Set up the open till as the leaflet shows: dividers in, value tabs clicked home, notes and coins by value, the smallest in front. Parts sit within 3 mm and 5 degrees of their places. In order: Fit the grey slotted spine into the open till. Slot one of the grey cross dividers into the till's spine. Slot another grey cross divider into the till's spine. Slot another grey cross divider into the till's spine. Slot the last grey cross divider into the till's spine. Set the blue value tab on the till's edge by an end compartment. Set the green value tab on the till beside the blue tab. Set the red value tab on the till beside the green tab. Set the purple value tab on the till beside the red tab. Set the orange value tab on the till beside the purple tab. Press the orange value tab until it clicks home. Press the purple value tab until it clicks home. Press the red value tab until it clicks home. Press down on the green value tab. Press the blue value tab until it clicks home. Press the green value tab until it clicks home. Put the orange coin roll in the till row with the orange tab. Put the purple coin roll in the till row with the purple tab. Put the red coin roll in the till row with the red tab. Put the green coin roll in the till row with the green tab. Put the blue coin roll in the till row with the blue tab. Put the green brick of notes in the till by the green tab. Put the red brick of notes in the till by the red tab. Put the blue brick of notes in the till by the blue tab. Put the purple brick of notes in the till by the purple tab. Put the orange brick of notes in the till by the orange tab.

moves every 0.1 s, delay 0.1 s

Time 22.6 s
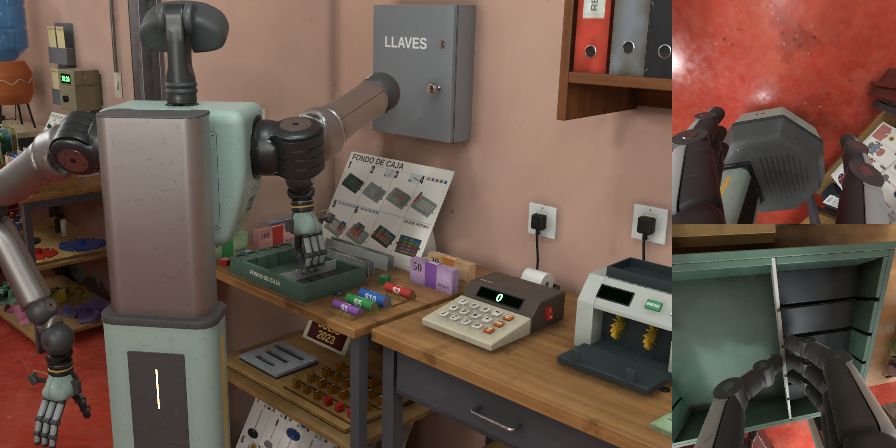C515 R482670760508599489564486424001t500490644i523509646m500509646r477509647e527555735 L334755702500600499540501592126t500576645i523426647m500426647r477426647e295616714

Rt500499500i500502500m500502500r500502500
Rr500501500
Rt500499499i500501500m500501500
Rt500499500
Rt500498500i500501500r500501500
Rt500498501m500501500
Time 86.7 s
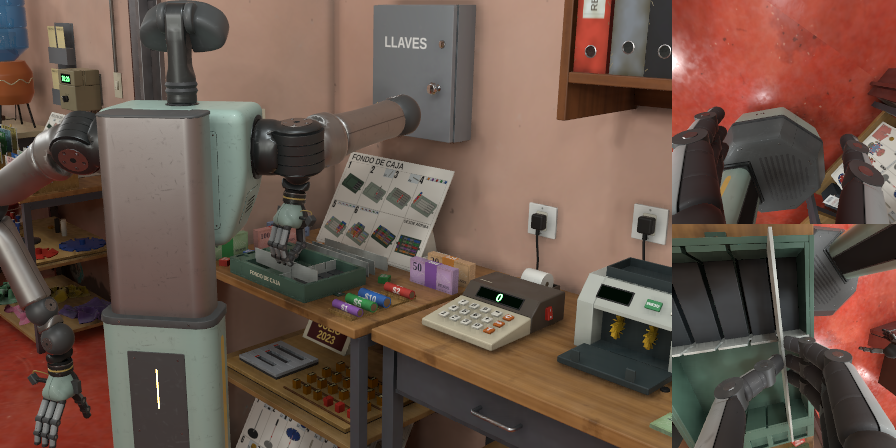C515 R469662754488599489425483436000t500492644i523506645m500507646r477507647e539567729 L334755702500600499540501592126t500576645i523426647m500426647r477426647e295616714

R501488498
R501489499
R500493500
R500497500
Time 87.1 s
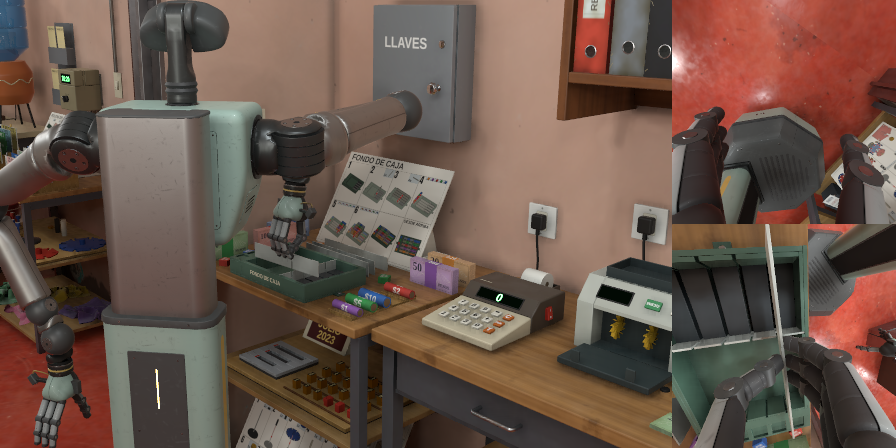C515 R469657754488599488425483436000t500492644i523506645m500507646r477507647e539564728 L334754702500600499540501592126t500576645i523426647m500426647r477426647e295616714

hold
hold
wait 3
R500502499501501501500
R500505499501502501500
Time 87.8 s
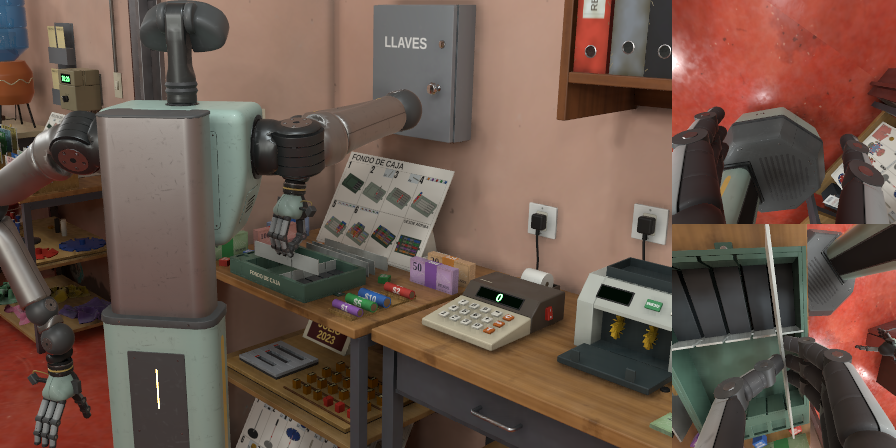C515 R469657754487599488425483436000t500492644i523506645m500507646r477507647e539564728 L334755702500600499540501592126t500576645i523426647m500426647r477426647e295616714

R500506498
R500505498
R501503500501500500500
R502501502
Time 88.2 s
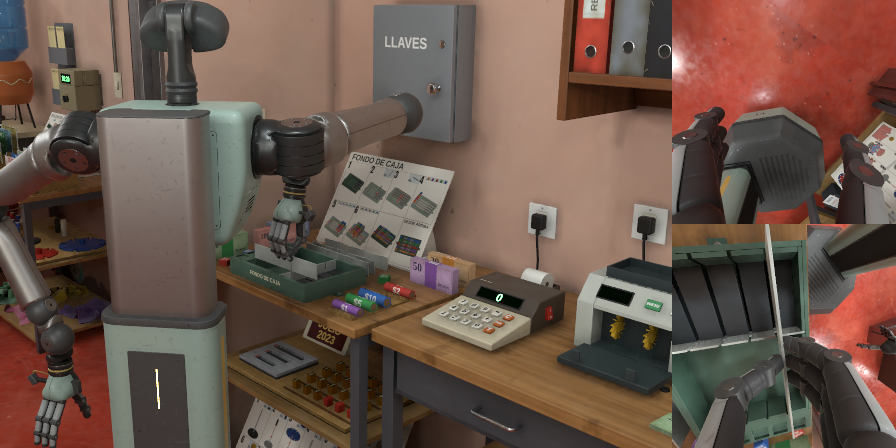C515 R469659754487598489424483437000t500492644i523506645m500507646r477507647e540566728 L334754702500600499540501592126t500576645i523426647m500426647r477426647e295616714

R503500501
R503500498
R501500496
R498500496
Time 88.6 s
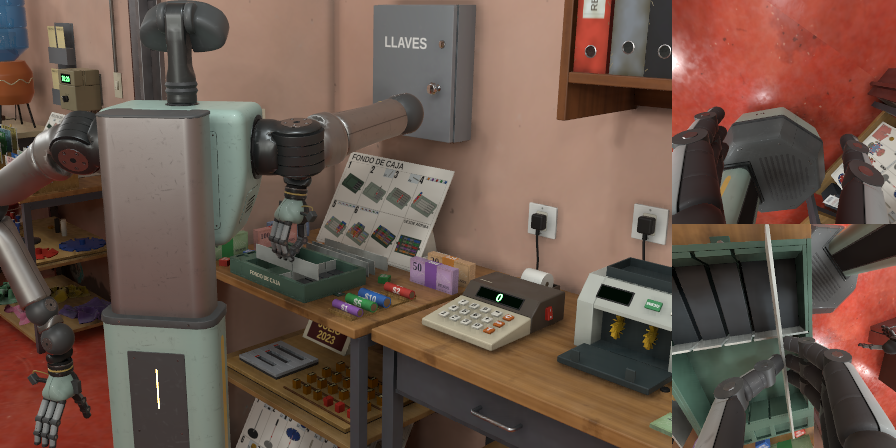C515 R470660754487599490424483437000t500492644i523506645m500507646r477507647e540566727 L334755702500600499540501592126t500576645i523426647m500426647r477426647e295616714

R497500497
R498500498
R499501500
R501501501
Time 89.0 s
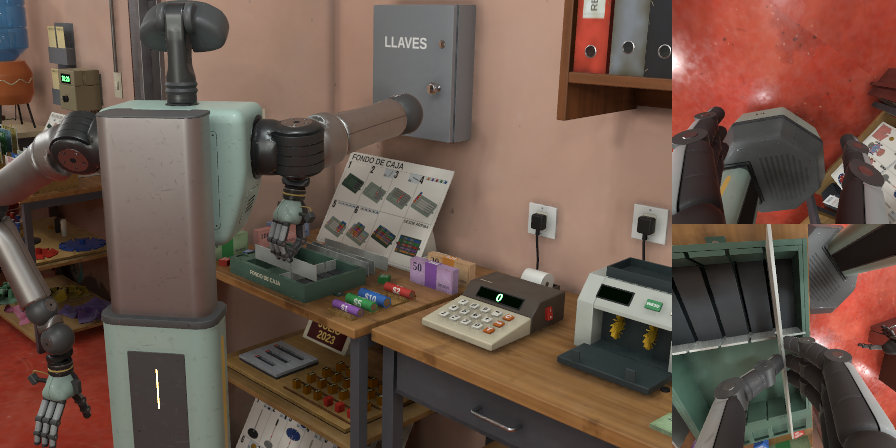C515 R469660754487599490424483437000t500492644i523506645m500507646r477507647e540566728 L334755702500600499540501592126t500576645i523426647m500426647r477426647e295616714

R503501501
R504500501
R502500500
R501500498
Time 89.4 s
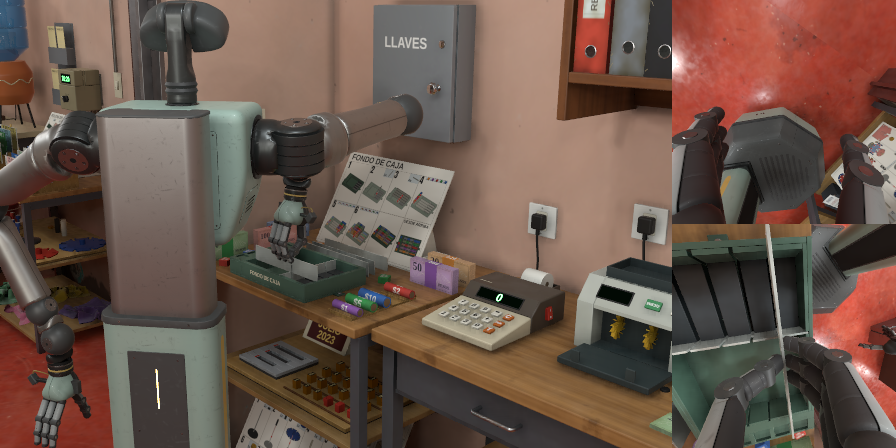C515 R469661755487599490424483437000t500492644i523506645m500507646r477507647e540567728 L334755702500600499540501592126t500576645i523426647m500426647r477426647e295616714

R500500497
R500500498t500524485i500483491m500488494
R500500498
hold
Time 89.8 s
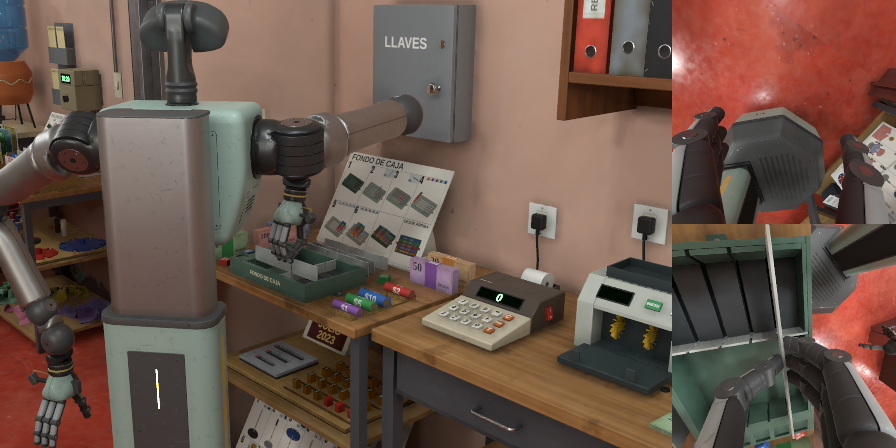C515 R469661754487599490424483437000t500492644i523506645m500507646r477507647e540567728 L334755702500600499540501592126t500576645i523426647m500426647r477426647e295616714

hold
hold
hold
R501501499
R501503499
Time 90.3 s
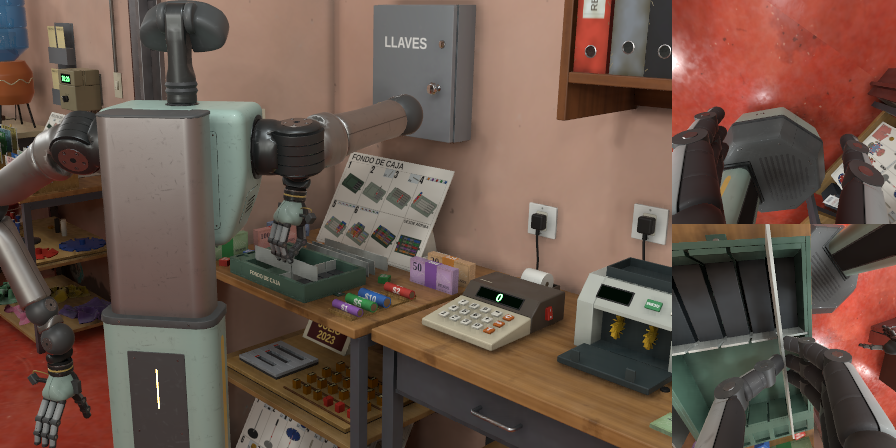C515 R469661754487599490424483437000t500492644i523506645m500507646r477507647e540567728 L334755702500600499540501592126t500576645i523426647m500426647r477426647e295616714

R500505499
R500506499
R501506499
R501505498
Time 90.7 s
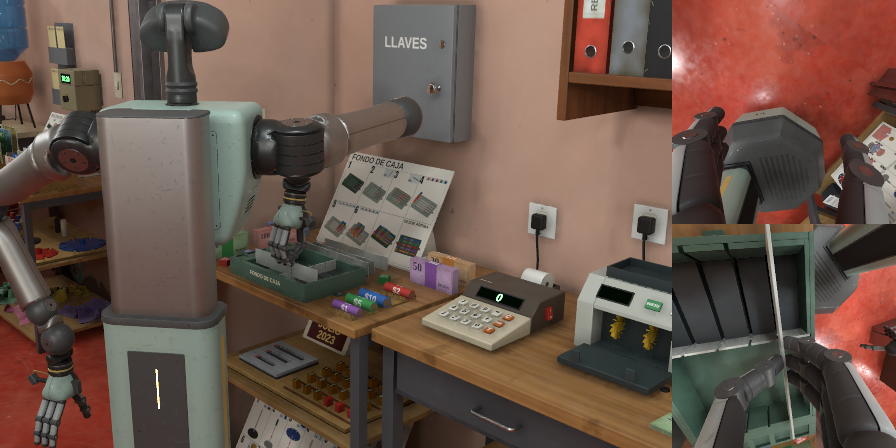C515 R469663754487599490424483437000t500492644i523506645m500507646r477507647e539568728 L334755702500600499540501592126t500576645i523426647m500426647r477426647e295616714

R500505498
R500505499
R501505499
R501505499e497499502
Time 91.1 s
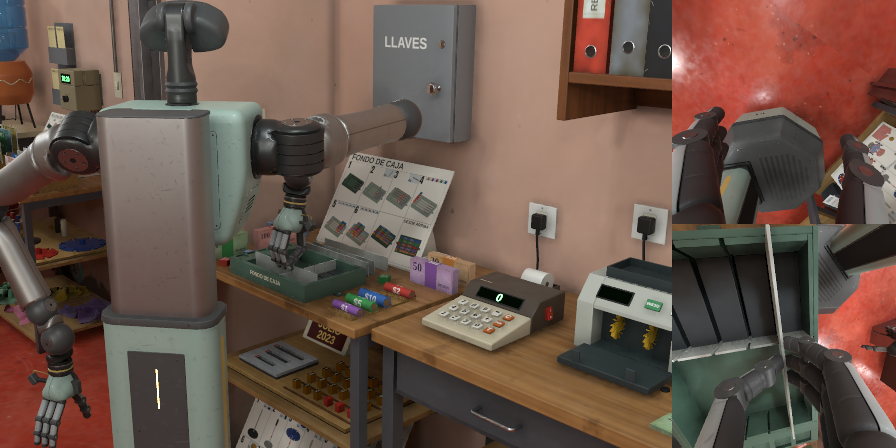C515 R469666754487599490424483437000t500492644i523506645m500507646r477507647e539570729 L334755702500600499540501592126t500576645i523426647m500426647r477426647e295616714

R501505499e497499502
R501499499e499502500
R501499499
hold
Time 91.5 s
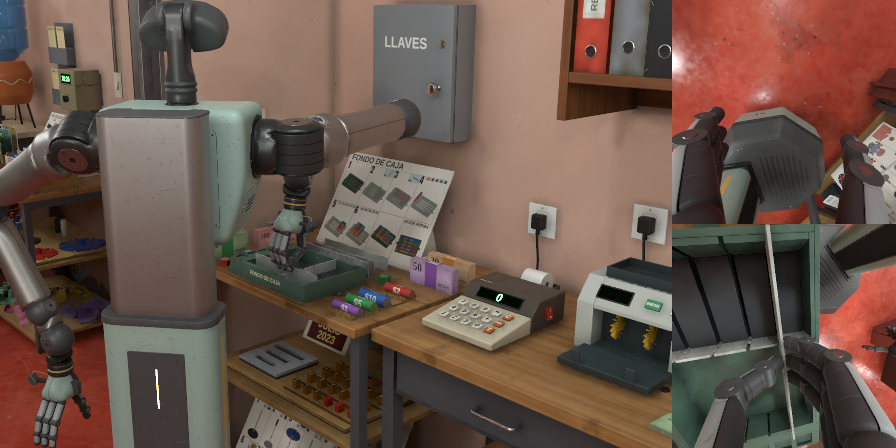C515 R469666754487599490424483437000t500492644i523506645m500507646r477507647e539569729 L334755702500600499540501592126t500576645i523426647m500426647r477426647e295616714

hold
hold
hold
R502500499
R503500500
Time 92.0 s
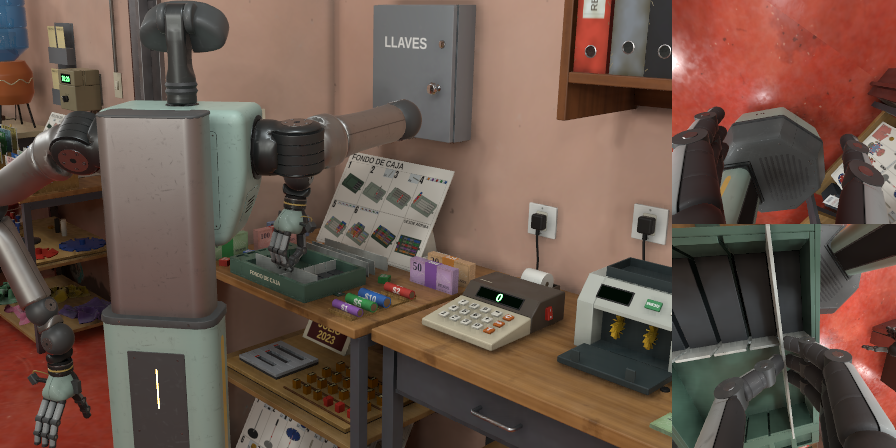C515 R469666754487599490424483437000t500492644i523506645m500507646r477507647e539570729 L334755702500600499540501592126t500576645i523426647m500426647r477426647e295616714

R503500501
R502500501
R500500500t500523487m500487494r500485493
R499500499
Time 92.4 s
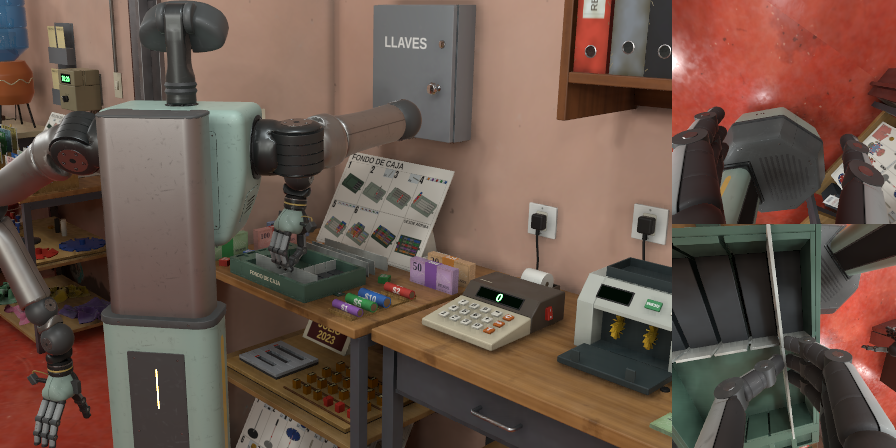C515 R469666754487599490424483437000t500493644i523506645m500507646r477508647e539570729 L333755702500600499540501592126t500576645i523426647m500426647r477426647e295616714

R497500498
R497501497
R498501496
R500501496
